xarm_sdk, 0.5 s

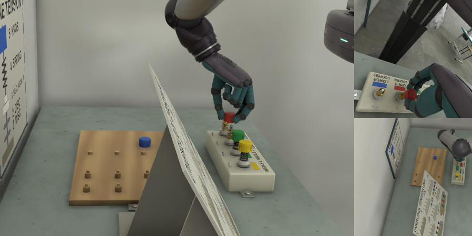R 347 1 96, 1 0 -100, -96 28 -1, 17, tips 15 29 125, 24 61 126, 6 61 125, -10 43 56, -22 42 51. Base. Camera 511 1062 423, -4 -95 -30, -100 3 5
arm.set_servo_cartesian([347.5, 0.8, 96.1, -179.6, 0.0, -106.0])
arm.set_gripper_position(150)
arm.move_thumb(14.7, 29.1, 124.5)
arm.move_index(23.6, 60.7, 125.6)
arm.move_middle(6.3, 61.3, 125.5)
arm.move_ring(-10.0, 42.6, 56.0)
arm.move_little(-21.9, 41.7, 50.7)
base.move(0.0, 0.0, 0.0)

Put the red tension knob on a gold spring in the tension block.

arm.set_servo_cartesian([342.4, 1.3, 91.6, -180.0, 0.0, -104.8])
arm.set_gripper_position(22)
arm.move_thumb(15.7, 40.1, 121.5)
arm.move_index(22.6, 55.7, 123.6)
arm.move_middle(6.3, 56.3, 123.5)
arm.move_ring(-10.1, 42.8, 55.9)
arm.move_little(-21.2, 40.9, 51.4)
